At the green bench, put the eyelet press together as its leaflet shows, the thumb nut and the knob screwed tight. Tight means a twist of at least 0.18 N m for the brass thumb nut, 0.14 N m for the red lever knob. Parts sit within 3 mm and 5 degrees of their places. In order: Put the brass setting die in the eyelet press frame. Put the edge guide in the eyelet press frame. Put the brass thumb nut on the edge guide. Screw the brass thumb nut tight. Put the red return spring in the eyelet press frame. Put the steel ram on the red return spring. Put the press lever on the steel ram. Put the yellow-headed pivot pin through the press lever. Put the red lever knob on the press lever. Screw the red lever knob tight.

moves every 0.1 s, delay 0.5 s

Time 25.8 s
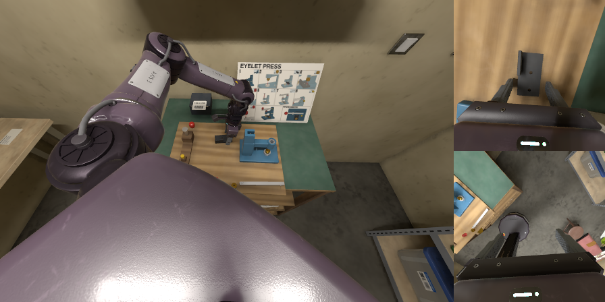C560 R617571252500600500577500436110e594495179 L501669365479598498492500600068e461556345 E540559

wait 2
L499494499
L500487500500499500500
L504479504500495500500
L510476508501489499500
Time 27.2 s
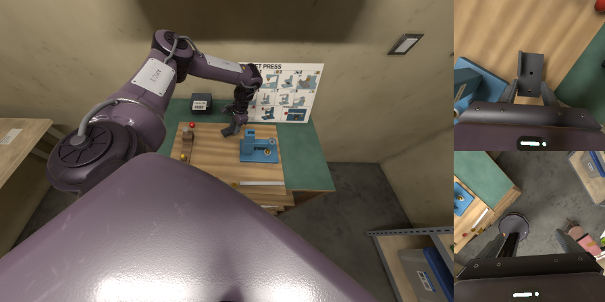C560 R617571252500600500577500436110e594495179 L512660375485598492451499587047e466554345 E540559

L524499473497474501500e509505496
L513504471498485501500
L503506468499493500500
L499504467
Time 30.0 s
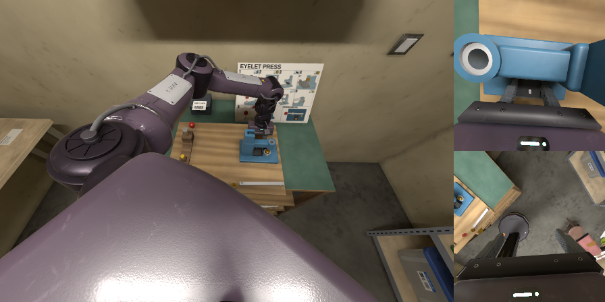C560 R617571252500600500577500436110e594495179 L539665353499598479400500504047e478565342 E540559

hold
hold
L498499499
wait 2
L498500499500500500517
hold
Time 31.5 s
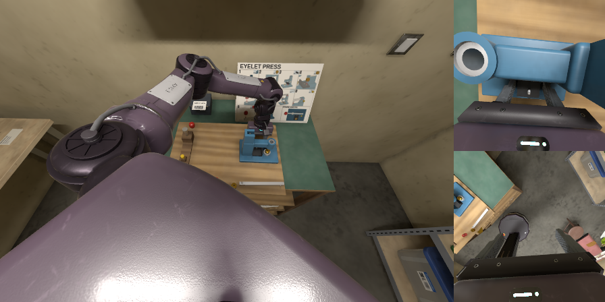C560 R616571252500600500577500436110e594495179 L539666353499598479400500504057e477565342 E540559

L505476510499506499500
L510468510499513498500e519480498
L520460505499526496500e532469494
Re501500504 L528455500498538495500e545462485
L530455495497544494500e547465480
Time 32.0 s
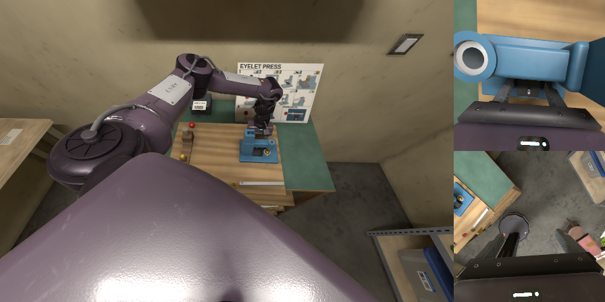C560 R617571252500600500577500436110e594495179 L539666353499598479400500504064e478565342 E540559

L526457491497546494500e541473478
L515463482496547493500e525474483
L503473472495547493500e510475490
L489484462494546493500e494477499
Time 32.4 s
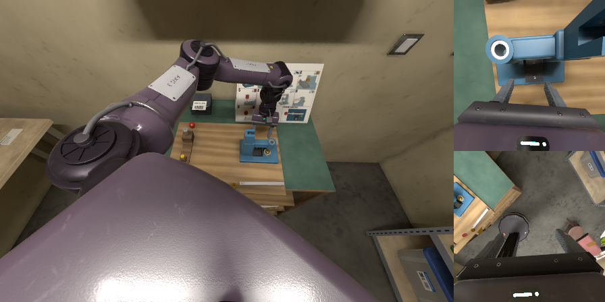C560 R617572252500600500577500436110e594496178 L544652357498598478404504526058e485556341 E540559

L480491454493546492500e484479504
L474496449492546492500
L472498445491545492500
L471499443490545492500
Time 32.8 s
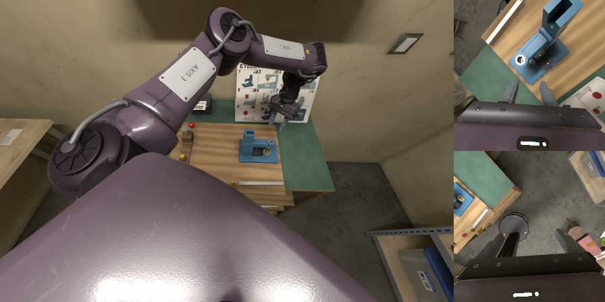C560 R616571252500600500577500436110e593496179 L555635355492597477436513576044e498540334 E540559

L471500444490546492500
L471500446490546491500
L470502448489545491500
L470508457488544491500
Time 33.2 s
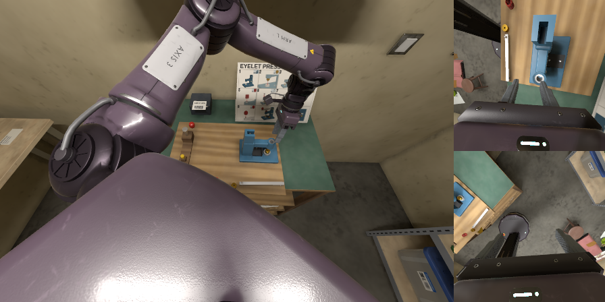C560 R616571252500600500577500436110e594495179 L549628334485596476513526596044e491530335 E540559

L469516468487544491500e502500499
L469526481486544491500
L469535494486544491500e501522507
L469542504485544490500e491542515
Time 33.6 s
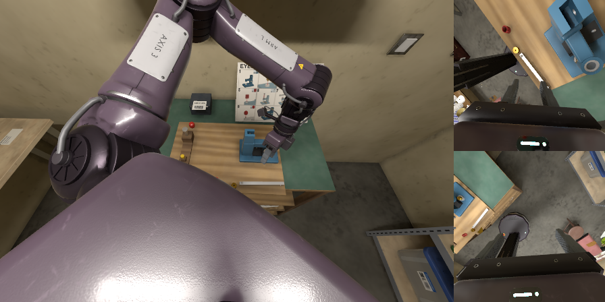C560 R617571252500600500577500436110e594495179 L537628310479594474574532559044e484526337 E540559

L470546511486541490500e485551516
L473544512488534492500e486546512
L480537508491525494500e491538506
L490527503496513497500e499526501
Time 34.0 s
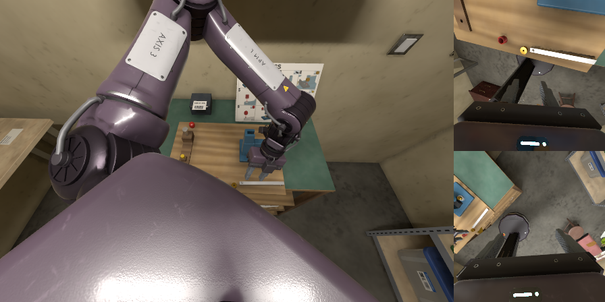C560 R617571252500600500577500436110e594495180 L524635296474592472596525492044e485526337 E540559

L497518501499504499500
L500509500
hold
L499500499
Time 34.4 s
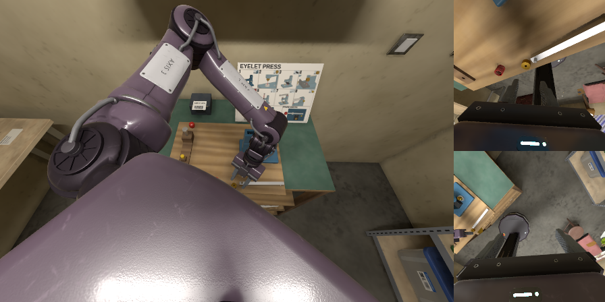C560 R617571252500600500577500436110e594495179 L512653298469590471579507439044e479545342 E540559

hold
hold
L498501499
L498504499
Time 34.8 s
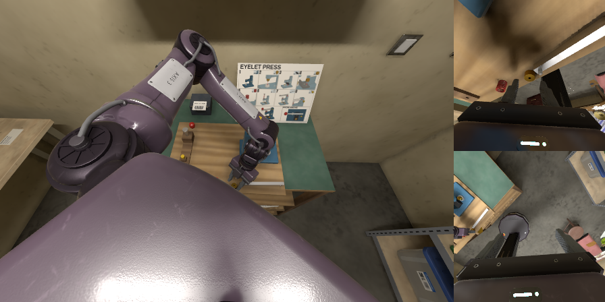C560 R617572252500600500577500436110e594496179 L509664300467590470567500426044e479554343 E540559

L499508500
L499510500e500509499
L498508500501500499500e497511500
L498505499501500499476e497510500
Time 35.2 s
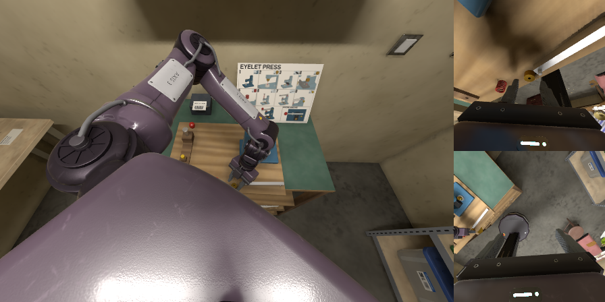C560 R617572252500600500577500436110e594496179 L509665300467590470567500426044e479554343 E540559

L499503499e498507500
L499503499e502503499
Le503502499
hold
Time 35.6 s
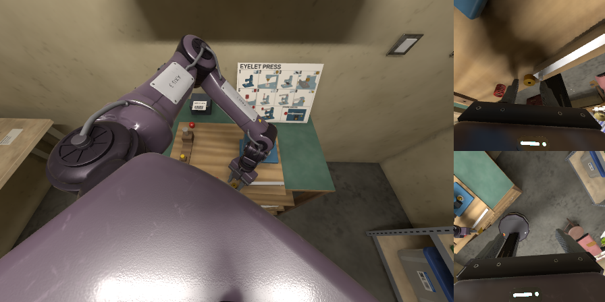C560 R617571252500600500577500436110e594495179 L508668300468590471567500426044e480556343 E540559

hold
hold
hold
hold
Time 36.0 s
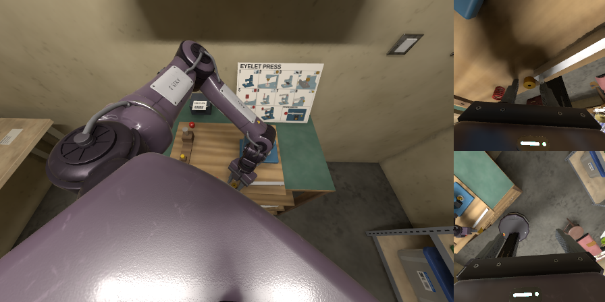C560 R617571252500600500577500436110e594496179 L508670299468590471567500426042e478559342 E540559

L499493500
L500484501500499500500
L506473504501496500500
L515465509502491499500
L526461515504484498500
L534460521505478498500
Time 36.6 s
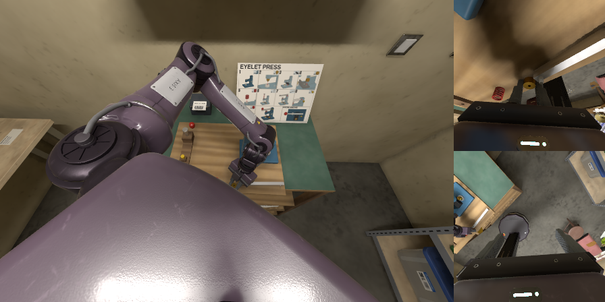C560 R617572252500600500577500436110e594496179 L508670299468590471567500426025e479560342 E540559

L538460524504476498500
L539462526503475498500e499482499
L538467532503474498500e502484498
L536472538502474498500e505484497
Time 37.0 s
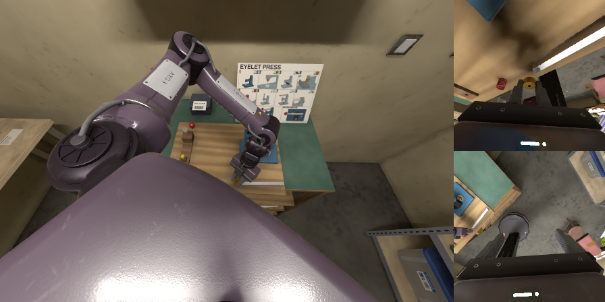C560 R617572252500600500577500436110e594496179 L512659302471591471572501431025e475554344 E540559

L532480545501474498500e505489498
L528487551501474498500e505497499
L524495554500474498500e506504500
L518503555498473498500e508511500
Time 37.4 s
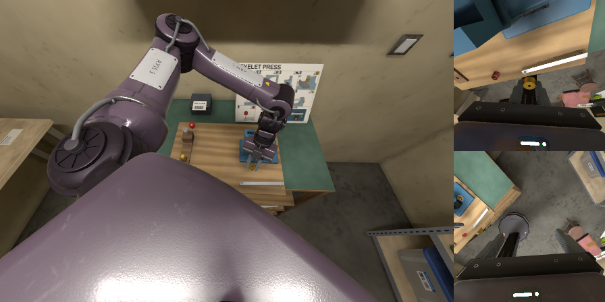C560 R617571252500600500577500436110e594496179 L528642312485594469592502461025e472545344 E540559

L503517550497471498500e496518503
L488529542496470497500e480527505
L474537530496472497500e467532505
L467540518495475498500
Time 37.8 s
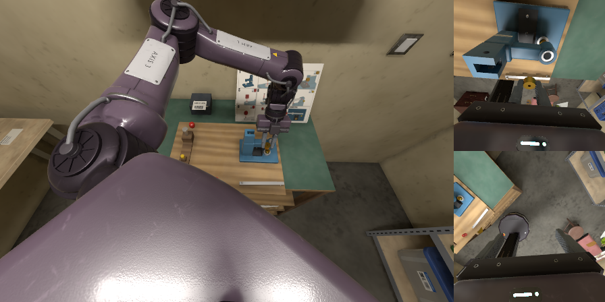C560 R617571252500600500577500436110e594496179 L542633329498595467600500496025e473540343 E540559

L477537504496482499500
L492531494498490499500
L503522490499496499500
L506514491500499500500
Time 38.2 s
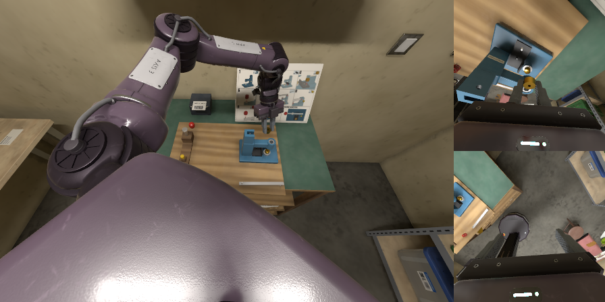C560 R616571252500600500577500436110e593496179 L546639354518593467590498543025e470548344 E540559

L504506494
hold
hold
hold
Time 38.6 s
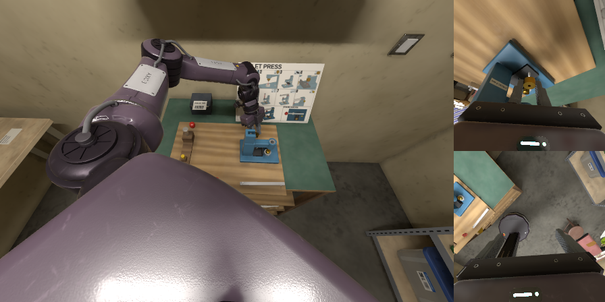C560 R617571252500600500577500436110e595495178 L538655358529590468575500567025e460559344 E540559

hold
L500500499
L501500498
L500501498
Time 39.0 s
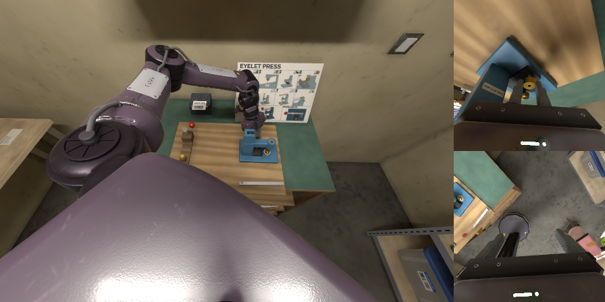C560 R617571252500600500577500436110e594495179 L539659356529590468574500567025e459561344 E540559

L499502498
L499504499
L499504499
L499504499
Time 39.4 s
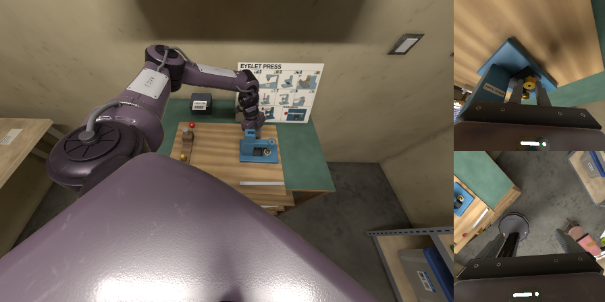C560 R617571252500600500577500436110e594495179 L539659356529590468574500567025e460561344 E540559

L499503499
hold
L498500499
hold
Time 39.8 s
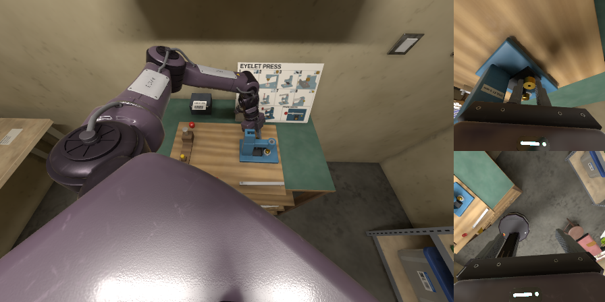C560 R617571252500600500577500436110e594495179 L539660355529590468574500567025e460562344 E540559

hold
L498500499500510500500
L497500499500522500500
L497501498500532501500
